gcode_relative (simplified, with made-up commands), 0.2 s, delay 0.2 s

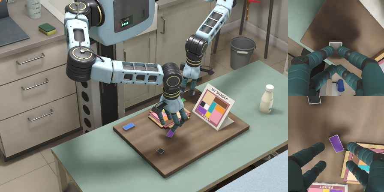R 490 -159 85, 0 7 -100, -100 2 0, 35, tips 18 -26 131, 19 26 131, -19 26 131, -19 -26 131. L 372 75 55, -9 -5 -100, 52 -85 -1, 4, tips 18 9 131, 19 -11 131, -19 -5 130, -19 6 130. Base. Camera 1294 -1113 1154, -56 56 -61, 71 71 0

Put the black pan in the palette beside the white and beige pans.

T1 G91 G1 X9.1 Y-20.5 Z-4.6 A0.5 B0.2 C1.2 S35.9
T2 G91 G1 X1.8 Y-23.9 Z6.0 A0.0 B-0.3 C-7.5 S0.6
